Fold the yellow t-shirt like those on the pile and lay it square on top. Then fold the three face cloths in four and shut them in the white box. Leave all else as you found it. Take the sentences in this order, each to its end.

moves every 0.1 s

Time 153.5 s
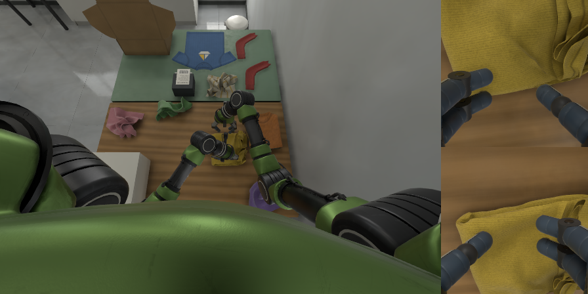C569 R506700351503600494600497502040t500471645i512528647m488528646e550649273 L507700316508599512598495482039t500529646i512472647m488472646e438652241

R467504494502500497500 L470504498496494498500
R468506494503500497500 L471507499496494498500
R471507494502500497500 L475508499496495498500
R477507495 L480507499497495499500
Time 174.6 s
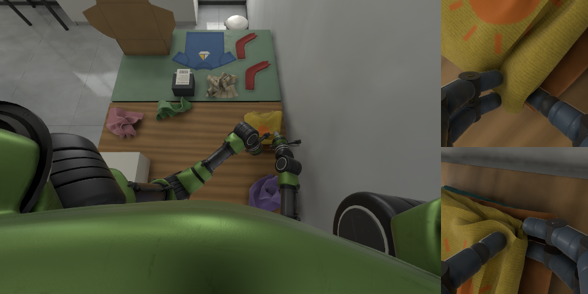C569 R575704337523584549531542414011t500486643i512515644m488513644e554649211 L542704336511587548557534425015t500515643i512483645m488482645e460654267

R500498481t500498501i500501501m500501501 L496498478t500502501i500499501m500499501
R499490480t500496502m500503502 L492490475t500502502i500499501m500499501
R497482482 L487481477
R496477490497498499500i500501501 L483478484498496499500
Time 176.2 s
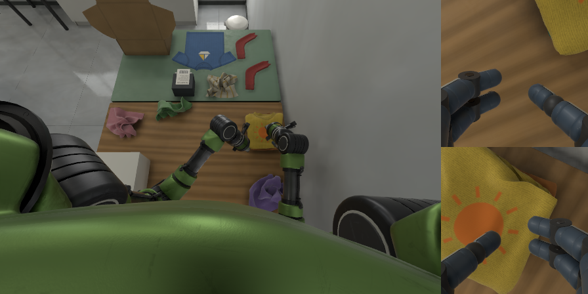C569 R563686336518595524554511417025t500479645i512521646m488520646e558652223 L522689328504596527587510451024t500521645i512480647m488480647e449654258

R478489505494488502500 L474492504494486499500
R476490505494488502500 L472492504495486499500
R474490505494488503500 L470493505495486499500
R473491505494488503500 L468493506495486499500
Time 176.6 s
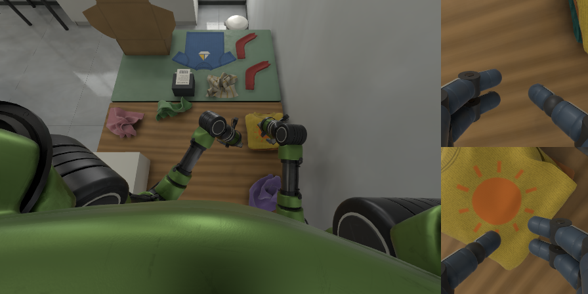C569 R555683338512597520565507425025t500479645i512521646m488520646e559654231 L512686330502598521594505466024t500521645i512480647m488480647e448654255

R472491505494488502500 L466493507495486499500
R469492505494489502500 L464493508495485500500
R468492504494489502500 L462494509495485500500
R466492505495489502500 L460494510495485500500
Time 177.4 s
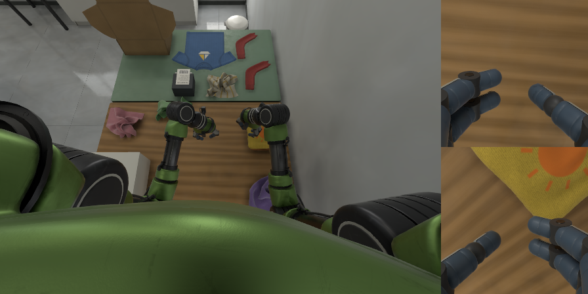C569 R532678341504600508584501446025t500479645i512521646m488520646e558654249 L484682337500600507600500500024t500521645i512480647m488480647e449654253

R460494504495488502500 L453495512495486500500
R464495504495490502500 L458496511495487500500
R470497503496492502500 L465497509496490500500
R479498502497494501500 L475498506498493501500
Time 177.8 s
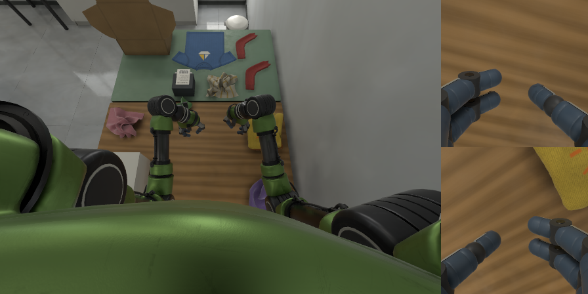C569 R519676343501600502590500457025t500479645i512521646m488520646e555653257 L469681341501600501599499516024t500521645i512480647m488480647e450654256

R486499500498496501500 L484498504499495501500
L492499501
R497499499
R500499499
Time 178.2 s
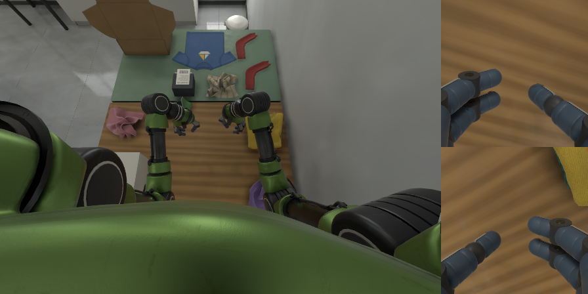C569 R515676343500600500592500460025t500479645i512521646m488520646e554653259 L465681342500600500598500520024t500521645i512480647m488480647e450654257

hold
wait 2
R503499500500501500500
R506499501501502499500
R511499503501504498500
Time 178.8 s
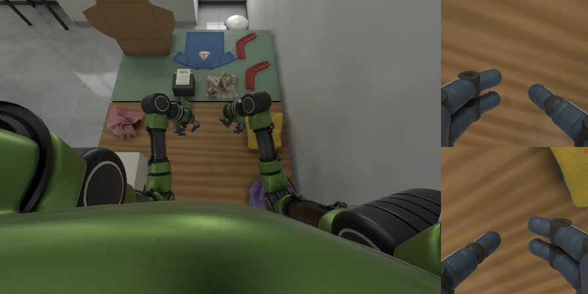C569 R516676344501600500591499459025t500479645i512521646m488520646e554653259 L465681342500600500598500520024t500521645i512480647m488480647e450654257

R517500504502506496500
R524500507502509495500
R530500509502512494500
R534500511503513493500
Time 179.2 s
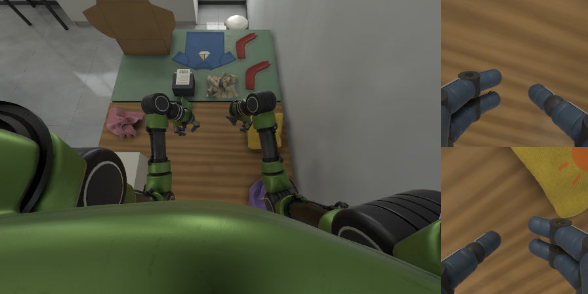C569 R525676347507600502586495448025t500479645i512521646m488520646e555653259 L465681342500600500598500520024t500521645i512480647m488480647e450654257

R535501512503513492500
R535501512503513492500
R534501512503513492500
R535501513503513493500
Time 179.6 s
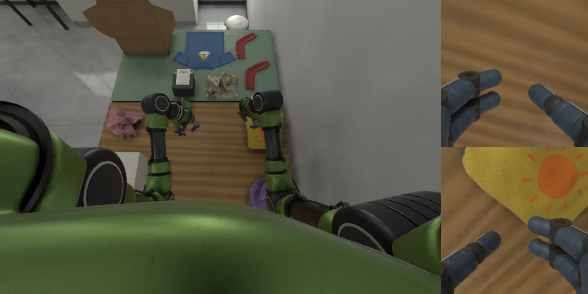C569 R537676351516599504575490435025t500479645i512521646m488520646e556653259 L465681342500600500598500520024t500521645i512480647m488480647e450654257

R535501513503513493500
R535502514503513492500
R535502514503513492500
R535502514503513492500
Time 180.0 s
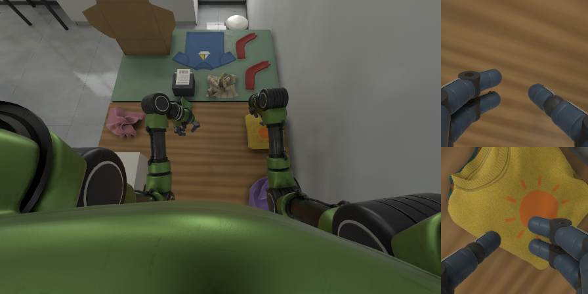C569 R550677356526597503563486424025t500479645i512521646m488520646e557653261 L465681342500600500598500520024t500521645i512480647m488480647e450654257

R535502514503513493500
R535502515504513492500
R535504515504512492500
R534506515505511492500
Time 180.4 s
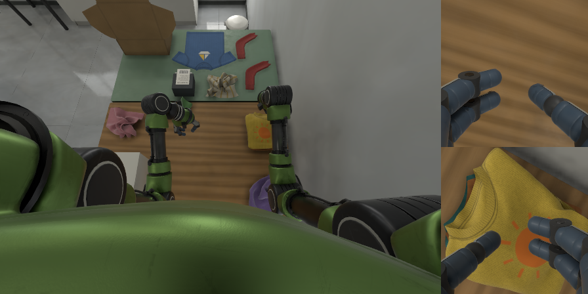C569 R562679362534594502549484414025t500479645i512521646m488520646e557652264 L465681342500600500598500520024t500521645i512480647m488480647e450654257

R534508515505511491500
R534511516506510491500
R535513516506510491500
R535516517506510491500
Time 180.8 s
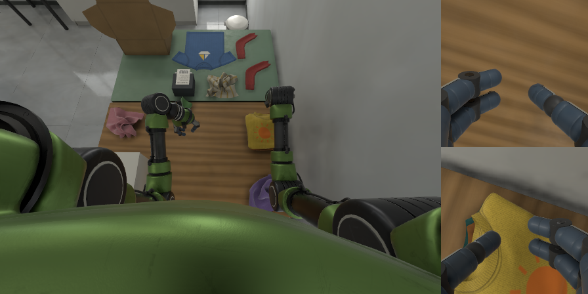C569 R575683368544590503536485408025t500479645i512521646m488520646e558651266 L465681342500600500598500520024t500521645i512480647m488480647e450654257

R534518517506510491500
R530517515505508492500
R525514512504506494500
R517509508503504495500
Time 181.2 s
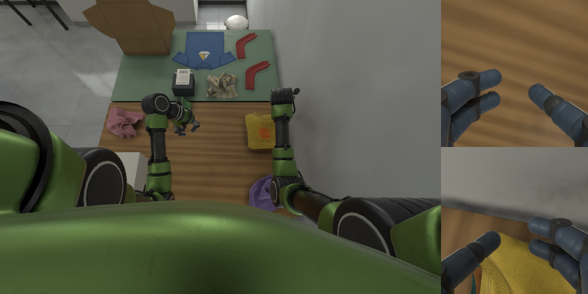C569 R585688374552585503526488404025t500479645i512521646m488520646e559651269 L465681342500600500598500520024t500521645i512480647m488480647e450654256

R511506505503503497500
R506502502502502498500
hold
hold
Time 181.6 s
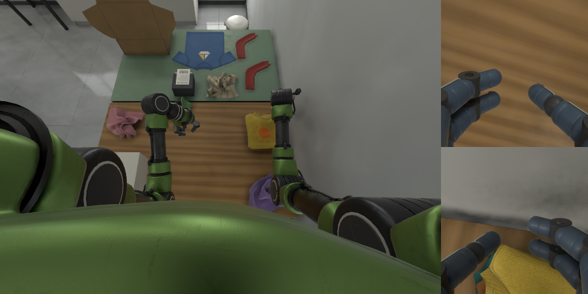C569 R588689375554584503523489403025t500479645i512521646m488520646e560650270 L465681342500600500598500520024t500521645i512480647m488480647e450654257

hold
R501501498
R502504496
R504508493
R505513490
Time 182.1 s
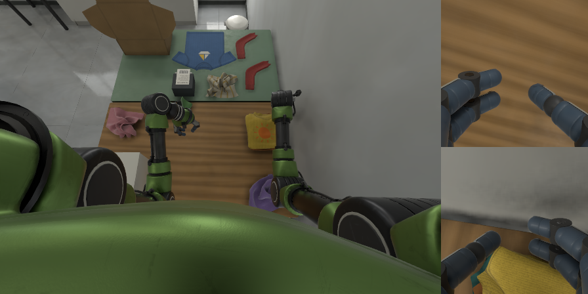C569 R589691373554584503523489403025t500479645i512521646m488520646e560651269 L465681342500600500598500520024t500521645i512480647m488480647e450654256

R505519490
R503524493
R502524496
R501521498
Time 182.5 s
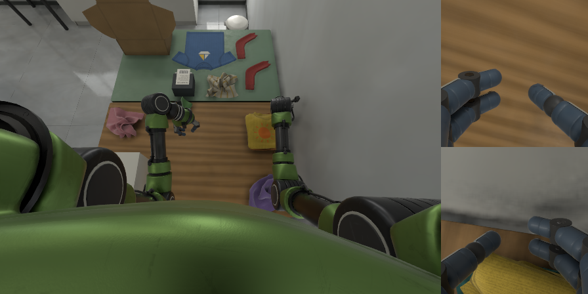C569 R590699371554584503523489403025t500479645i512521646m488520646e560651266 L465681342500600500598500520024t500521645i512480647m488480647e450654257

R500515499
R500510499
R499505499
R498502498
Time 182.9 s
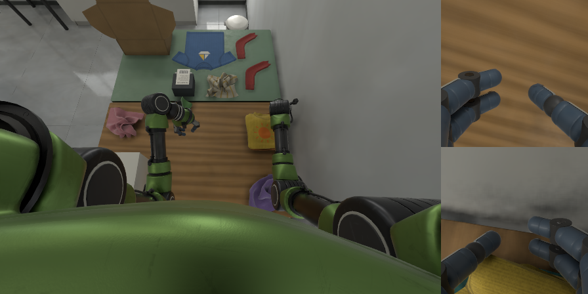C569 R590703371555584503523489403025t500479645i512521646m488520646e560651266 L465681342500600500598500520024t500521645i512480647m488480647e450654257

R496500498
R494500499
R492500499
R490500499
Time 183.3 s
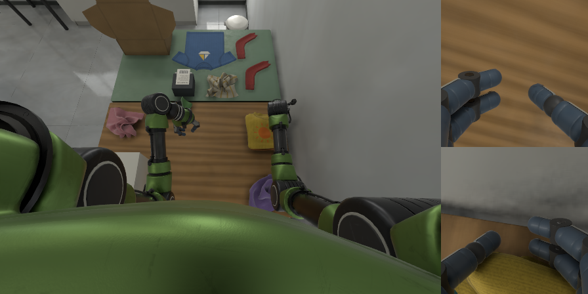C569 R587703371554584503523489403025t500479645i512521646m488520646e560651266 L465681342500600500598500520024t500521645i512480647m488480647e450654257

R489500499
R489500499
R489500499
R488500499
